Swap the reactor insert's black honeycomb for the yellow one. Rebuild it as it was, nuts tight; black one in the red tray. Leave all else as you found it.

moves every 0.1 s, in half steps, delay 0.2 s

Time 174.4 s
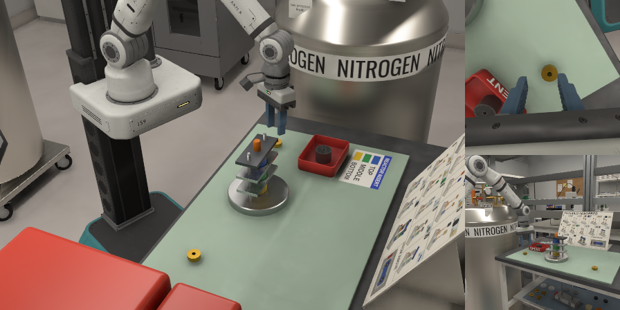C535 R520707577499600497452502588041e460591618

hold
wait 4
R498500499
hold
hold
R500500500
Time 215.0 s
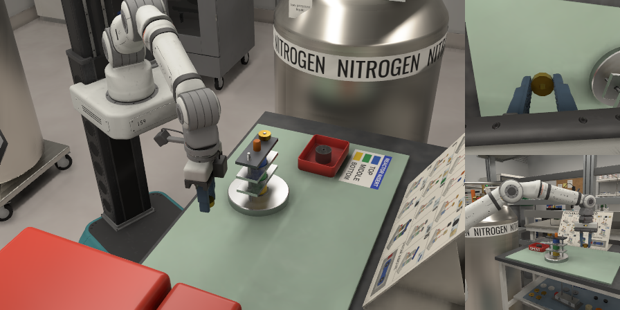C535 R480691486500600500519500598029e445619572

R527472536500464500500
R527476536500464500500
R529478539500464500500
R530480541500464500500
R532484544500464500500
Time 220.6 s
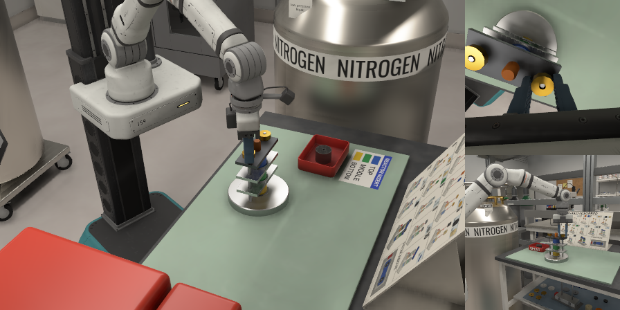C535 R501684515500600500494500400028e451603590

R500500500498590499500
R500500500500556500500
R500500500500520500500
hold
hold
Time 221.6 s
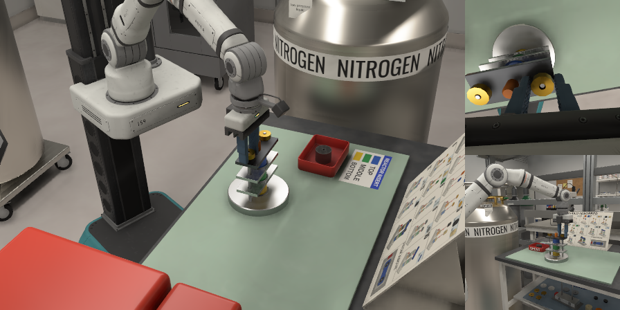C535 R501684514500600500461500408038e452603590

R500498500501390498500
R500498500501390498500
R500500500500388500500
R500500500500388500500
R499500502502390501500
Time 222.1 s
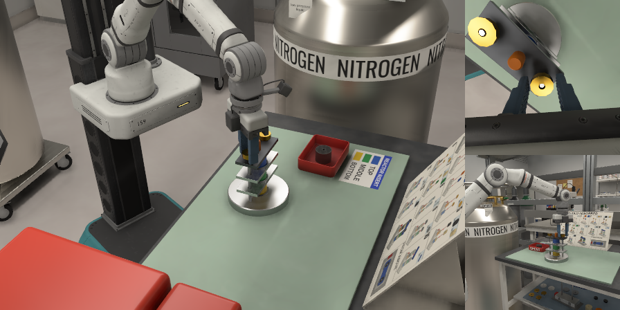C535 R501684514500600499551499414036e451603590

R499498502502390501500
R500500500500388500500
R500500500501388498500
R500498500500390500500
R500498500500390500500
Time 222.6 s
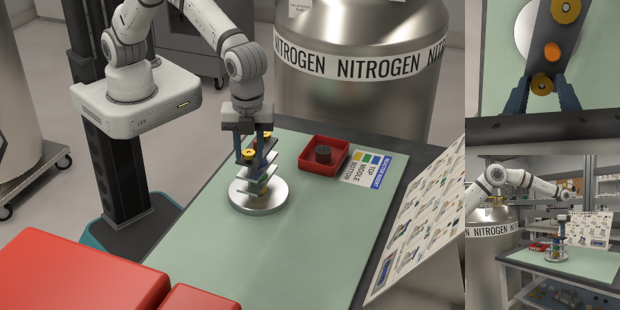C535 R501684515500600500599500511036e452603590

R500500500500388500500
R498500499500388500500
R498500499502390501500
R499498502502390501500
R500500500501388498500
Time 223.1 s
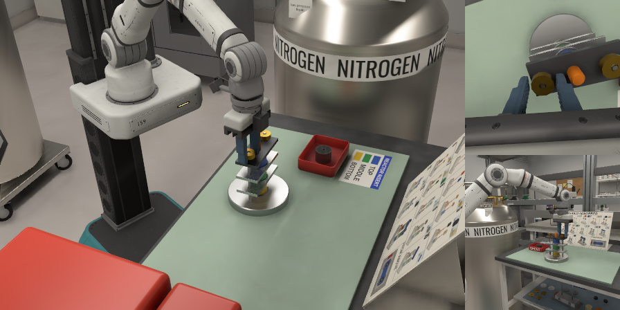C535 R501684514500600499550501587036e452603590

R500500500501388498500
R500498500500388500500
R500500500500390500500
R499500502500390500500
R499498502500388500500
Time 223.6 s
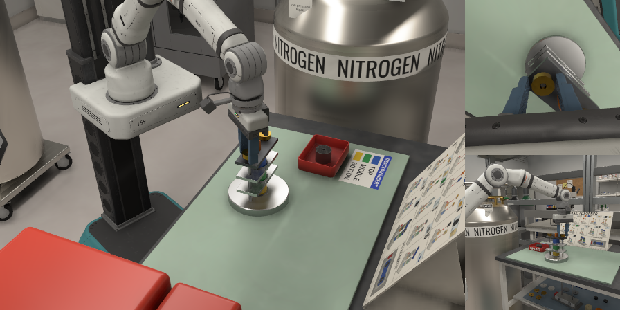C535 R501684514500600500442500581036e452603589

R500498500501392498500
R500500500501408498500
R500500500500432500480
R500500500500474500500
R500500500500520500500
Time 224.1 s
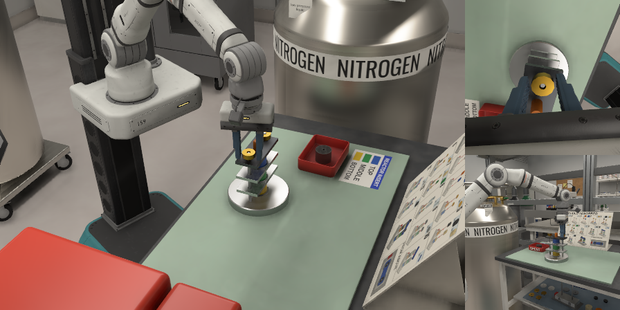C535 R501684514500600500400500506036e452603590

R500500500500566500500
R500500500500596500500
R500500500500608500500
R500500500499612502500
R500500500499612502500
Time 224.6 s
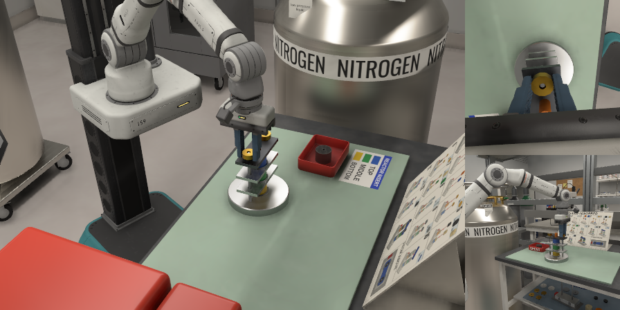C535 R501684515500600500422500562027e451603590

R500500500499612502500
R500500500499612502500
R500500500499610502500
R500500500499610502500
R500500500499612502500
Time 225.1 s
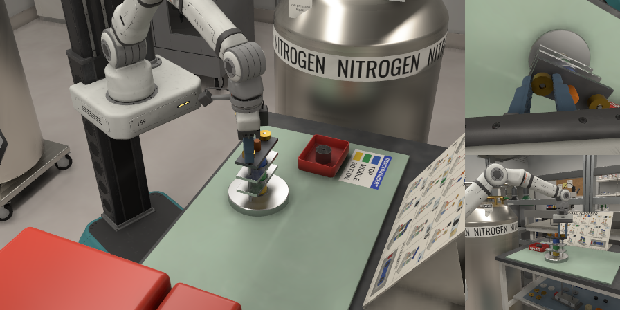C535 R501684515500600500504500600027e451603590

R500500500499612502500
R500500500499610502500
R500500500499610502500
R500500500501612502500
R500500500501612502500
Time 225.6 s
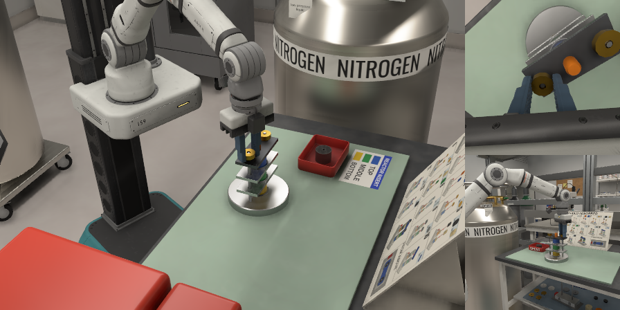C535 R501684515500600499593500538027e451603590

R500500500499612502500
R500500500499612502500
R500500500499612502500
R500500500499610502500
R500500500499610502500
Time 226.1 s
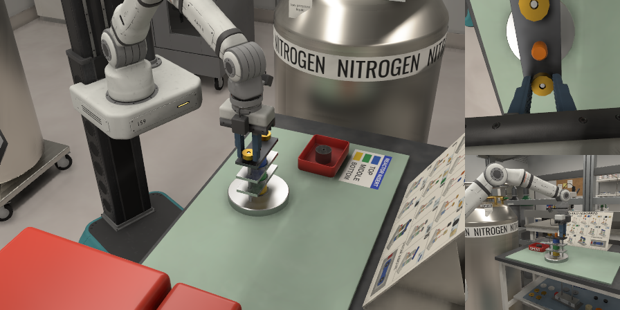C535 R501684515500600499579499438027e451603590

R500502500501612502500
R500502500501612502500
R500502500499612502500
R500502500500610500500
R500502500500604500500
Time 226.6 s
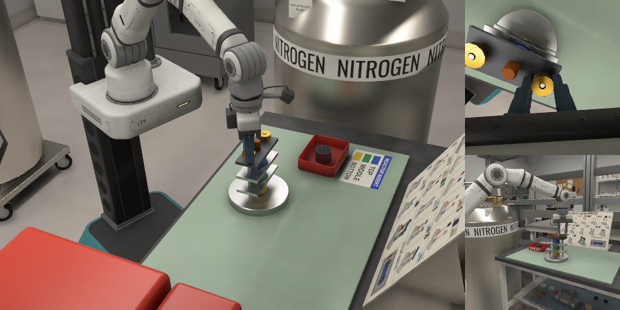C535 R501684515500600499487499401027e451603590

R500502500499592502500
R500502500500556500500
hold
hold
hold
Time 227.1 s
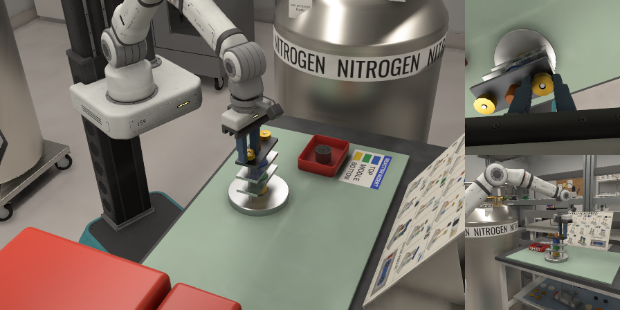C535 R501684514500600499430500429027e451603590

R500502500500474500510
R500500500502442501509
R500500500502414501500
R500500500500398500500
R500498500500392500500
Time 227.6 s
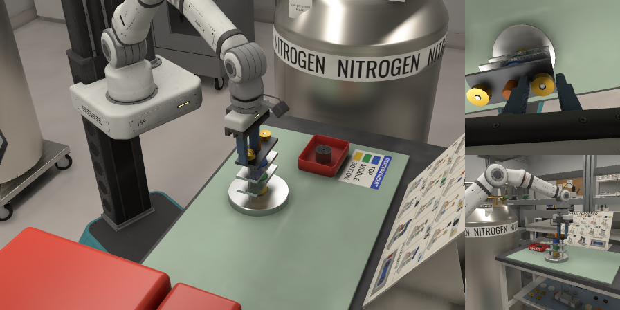C535 R501684514500600500453500412036e452603589

R500498500501390498500
R500500500501388498500
R499500502500388500500
R499498502500388500500
R500498500500388500500
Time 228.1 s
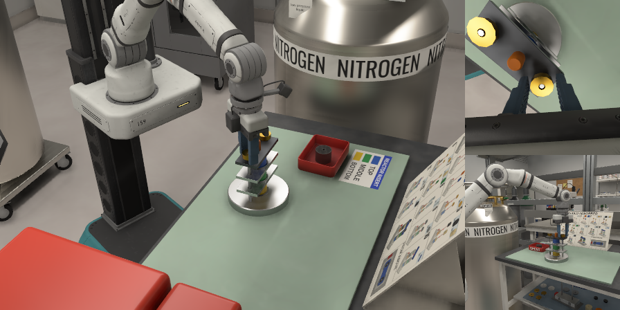C535 R501685515500600500559500420036e452603590

R498500499500390500500
R500500500502390501500
R500500500502388501500
R500500500501388498500
R500498500501390498500
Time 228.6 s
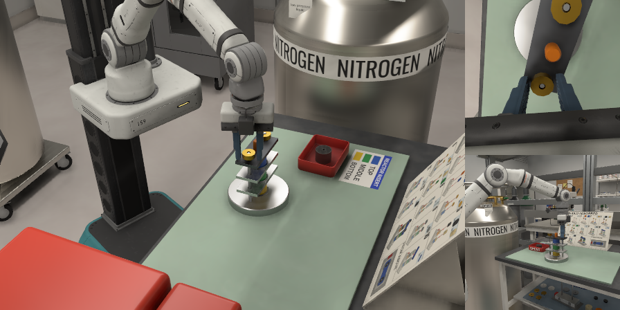C535 R501684514499600500600501500036e452603590

R500498500500390500500
R500500500500388500500
R499500502500388500500
R499498502500390500500
R500500500500390500500
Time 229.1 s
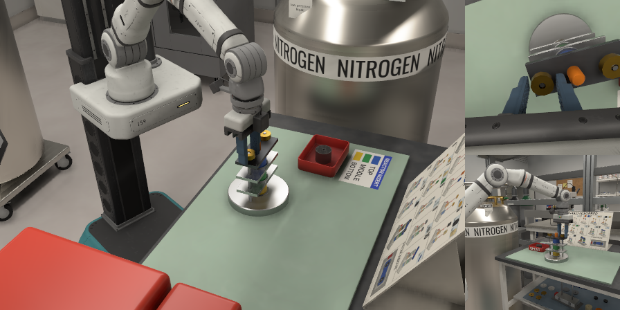C535 R501684514500600500550500587036e452603590

R500500500500388500500
R498500499500388500500
R500498500500390500500
R500500500502390501500
R500500500502388501500
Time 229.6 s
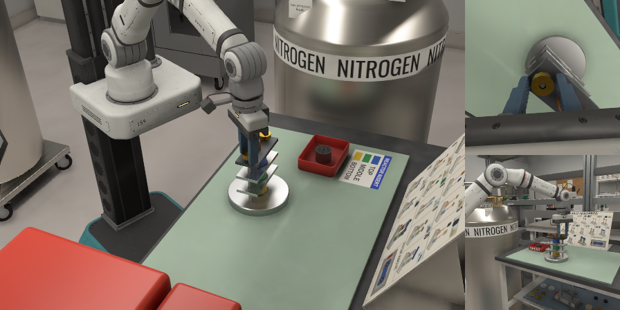C535 R501684514500600499442500581036e452603590

R500498500501392498500
R500498500501408498500
R500500500500430500480
R500500500500474500500
R499500502500522500500
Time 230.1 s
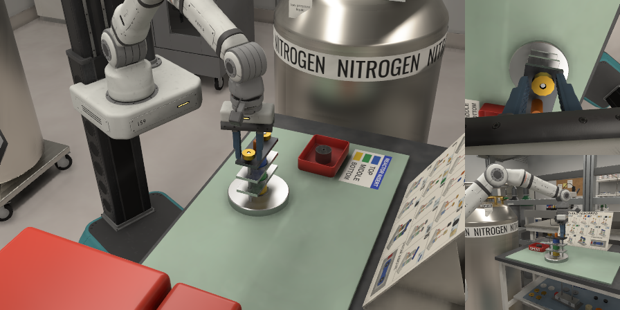C535 R501684514500600500400500506036e452603589

R498498501500566500500
R500500500500596500500
R500500500498610499500
R500500500498612501500
R502500501499610502500
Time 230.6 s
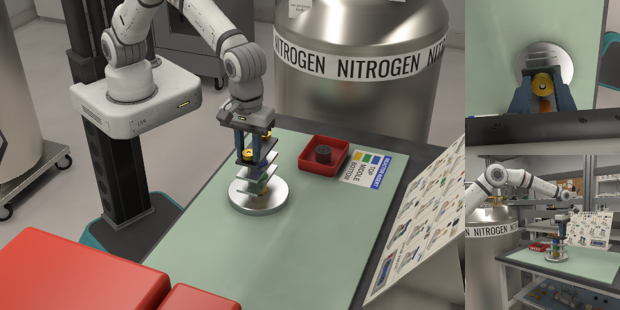C535 R501684514500600500422500563028e451603590

R502500501500610500500
R502500501500612500500
R502500501500612500500
R502500501500612500500
R502500501498612499500
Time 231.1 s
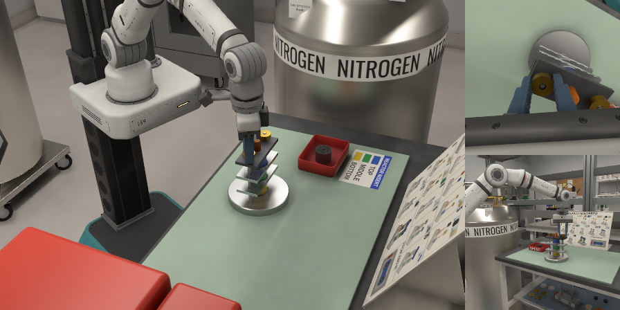C535 R501684515500600500515500599028e452603589

R502500501498610499500
R500500500499610502500
R500500500499612502500
R500500500500612500500
R500500500500610500500
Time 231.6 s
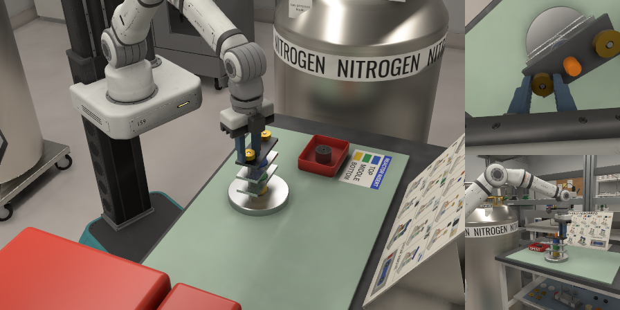C535 R501684515500600500593500537028e452603590

R500500500499612502500
R500500500499612502500
R500500500500612500500
R500500500500610500500
R500500500499610502500
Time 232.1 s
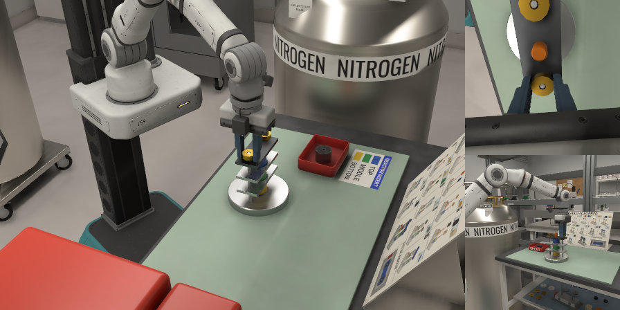C535 R501685515500600500579500438028e452603590

R500500500499612502500
R500500500500612500500
R500500500500612500500
R500500500500610500500
R500500500498604501500
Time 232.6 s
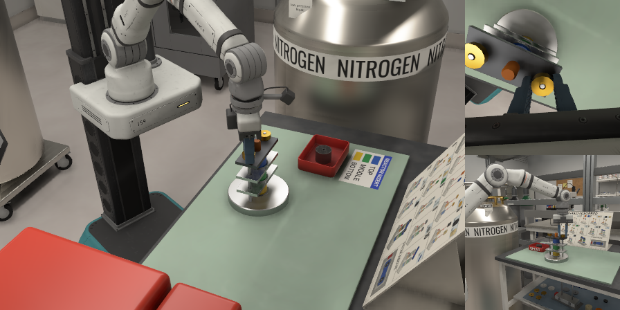C535 R501685515500600500497500400028e452603589

R500500500499592502500
R500500500500556500500
hold
hold
hold
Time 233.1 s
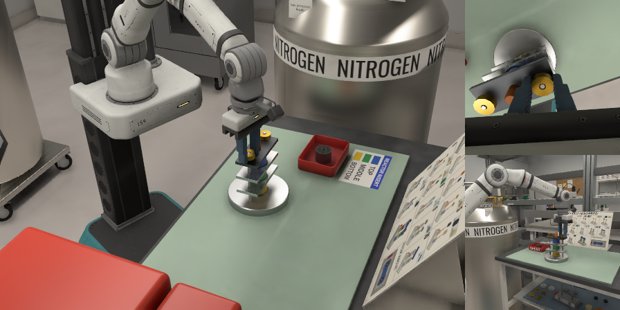C535 R501685514500600500430500429027e452603589

R500500500500474500510
R500500500500444500509
R500500500501416498500
R500500500501398498500
R500498500500390500500
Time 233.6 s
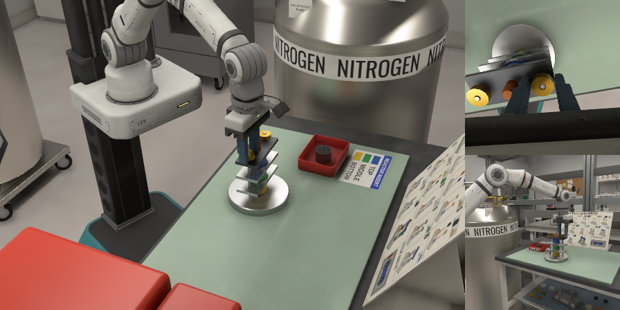C535 R501685514500600500461500408036e452603589

R500500500500388500500
R500500500501390498500
R499500502501390498500
R499498502500388500500
R500498500500388500500
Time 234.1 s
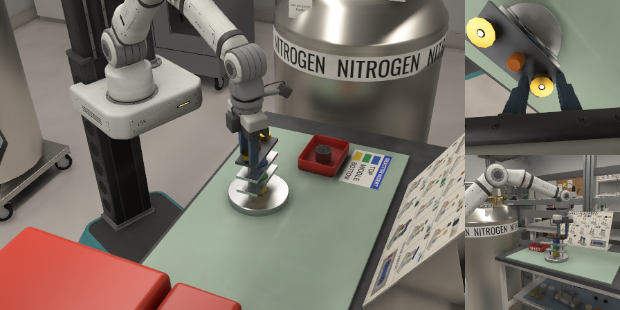C535 R501685514500600500550500414036e452603589

R500500500500390500500
R498500499500390500500
R500500500502388501500
R500500500502388501500
R500500500500388500500
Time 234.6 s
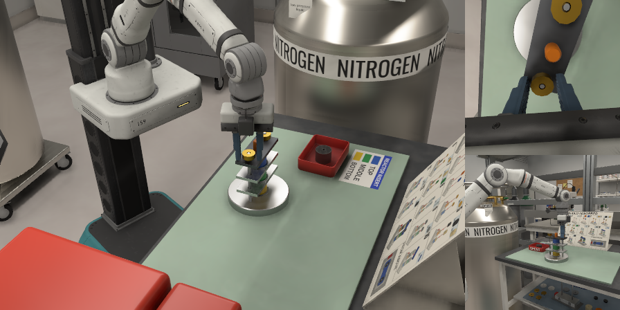C535 R501685514500600500599500511036e452603589

R499498502501390498500
R499498502501390498500
R500500500500388500500
R500500500500388500500
R500498500500390500500
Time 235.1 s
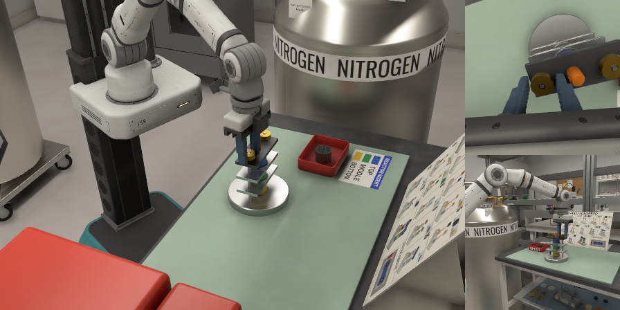C535 R501685515500600500550500586036e452603590

R498498499500390500500
R500500500500388500500
R500500500500388500500
R500500500500388500500
R500498500500390500500
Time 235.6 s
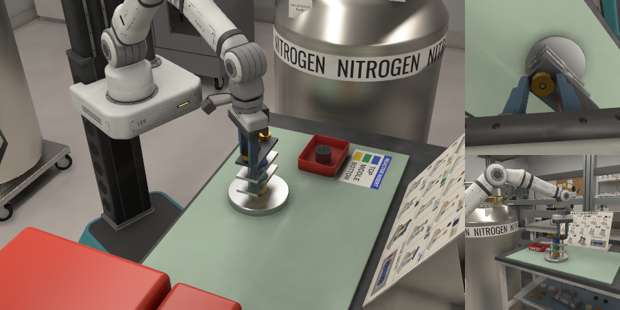C535 R501685514500600500442500581036e452603590

R500498500501392498500
R500500500501408498500
R498500499500432500480
R499500502500474500500
R499500502500520500500
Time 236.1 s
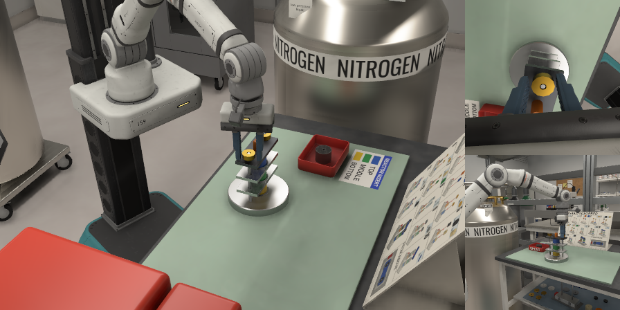C535 R501685514500600500401500511036e452603590

R500500500500566500500
R500500500500596500500
R500500500499608502500
R500500500499612502500
R500500500500612500500
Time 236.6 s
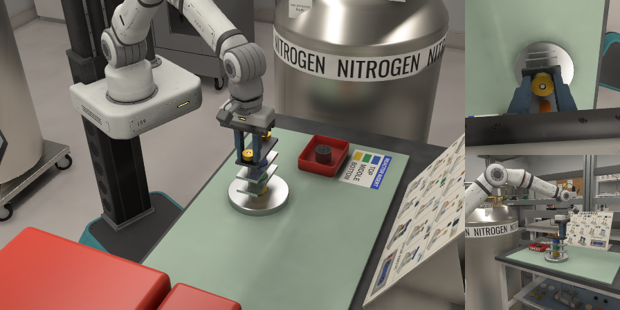C535 R501685514500600500422500562028e452603590

R500500500500612500500
R500500500500612500500
R500500500500610500500
R500500500499610502500
R500500500499612502500
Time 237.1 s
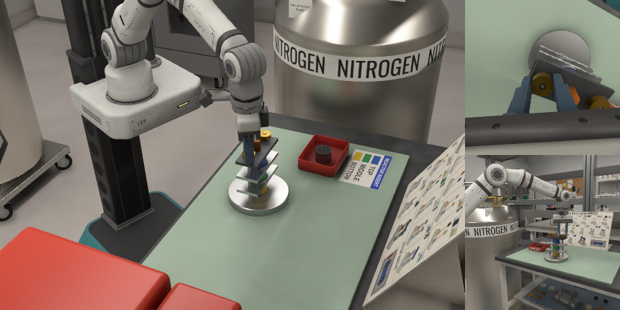C535 R501685515500600500504500600028e452603589

R500500500500612500500
R500500500498612499500
R500500500499612502500
R500500500499610502500
R500500500499610502500
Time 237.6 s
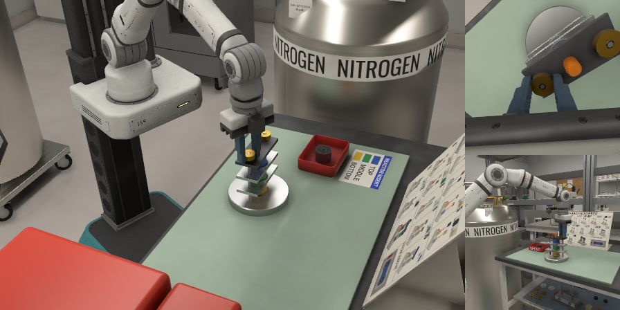C535 R501685515500600500593500537028e452603589

R500500500499612502500
R500500500499612502500
R500500500499612502500
R500500500499612502500
R500500500500610500500
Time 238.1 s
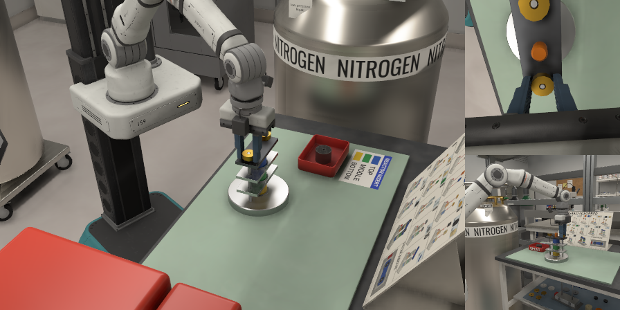C535 R501685515500600500579500438028e452603590

R500500500500610500500
R500500500500612500500
R500500500500612500500
R500500500499610502500
R500500500499604502500
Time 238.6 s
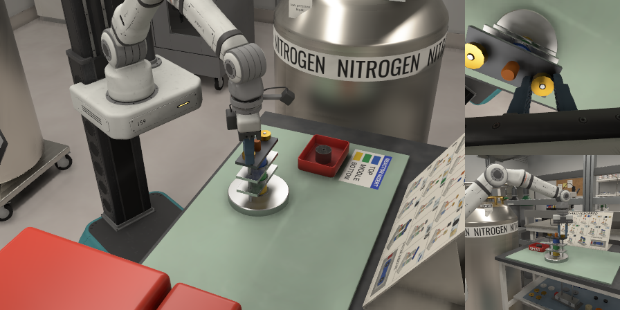C535 R501685515500600500497500400028e452603590

R500500500500592500500
R500500500500556500500
R500500500500520500500
hold
hold
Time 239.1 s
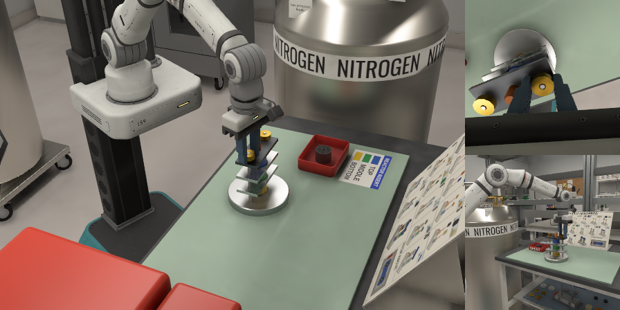C535 R501685515500600500430500429028e452603589

R500500500500472500510
R500500500500442500508
R500500500500416500500
R500500500500400500500
R500500500500392500500
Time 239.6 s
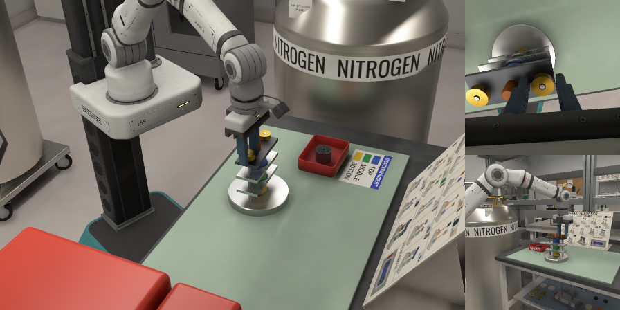C535 R501685514500600500453500412038e452603589

R500498500501390498500
R500498500501390498500
R500498500500390500500
R499500502500390500500
R499500502500390500500
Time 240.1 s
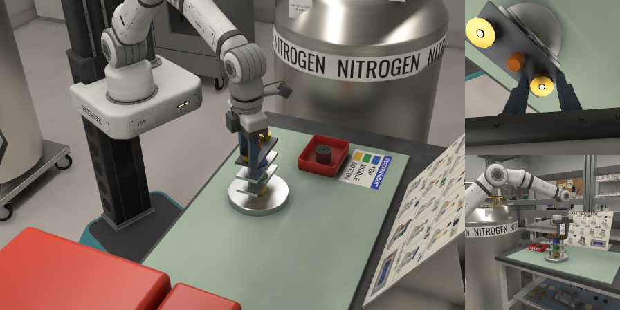C535 R501685514500600500550500413036e452603589

R498500499500390500500
R500500500502390501500
R500500500502390501500
R500500500501390498500
R500498500501390498500
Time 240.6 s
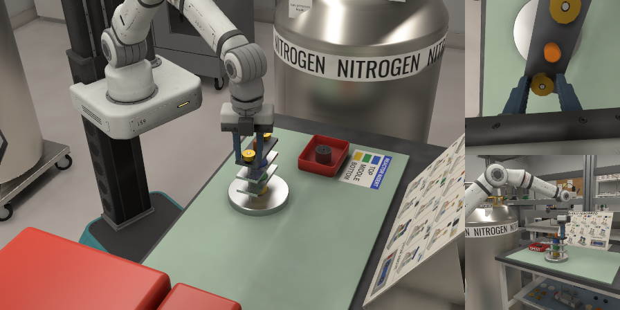C535 R501685514500600500600500498036e452603589

R500498500500390500500
R500500500500390500500
R499500502500390500500
R500498500500390500500
R500498500500390500500
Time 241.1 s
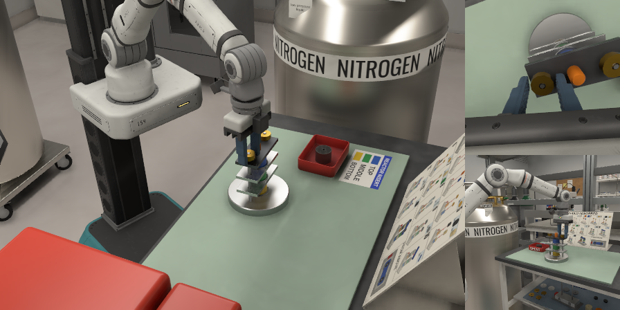C535 R501685514500600500553500585036e452603589

R500500500500390500500
R500500500500390500500
R500500500500390500500
R500500500500390500500
R499498502500390500500
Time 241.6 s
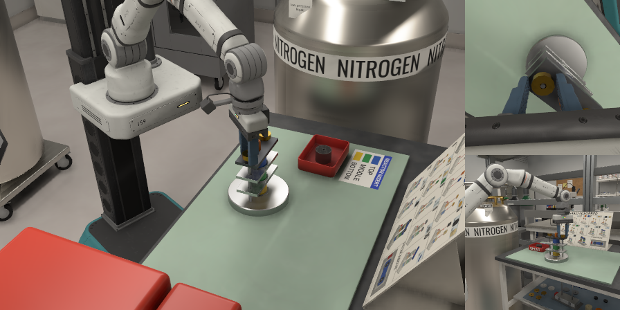C535 R501685514500600499445500584036e452603589

R499498502502390501500
R500500500502390499500
R498500499501392498500
R498498499500408500500
R499498502500432500480
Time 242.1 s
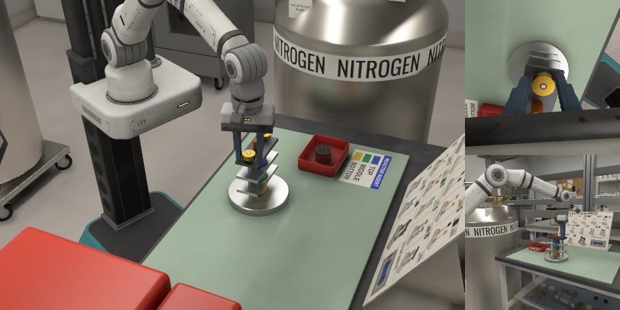C535 R501685514500600500400500506036e452604589

R502502501500476500500
R500500500500520500500
R500498500500564500500
R500498500500596500500
R500498500498608499500
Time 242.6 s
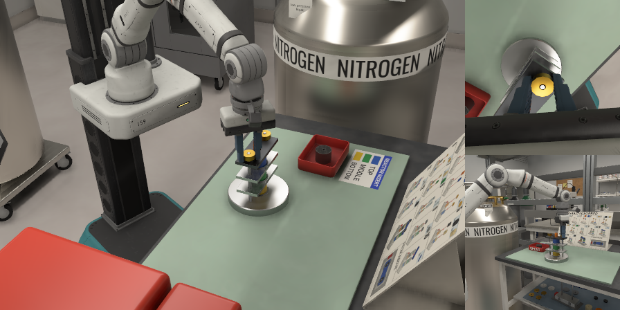C535 R501685514499600500401499490027e452603589

R500498500498610499500
R502498501500610500500
R502498501499610502500
R502498501499610502500
R502500501499610502500
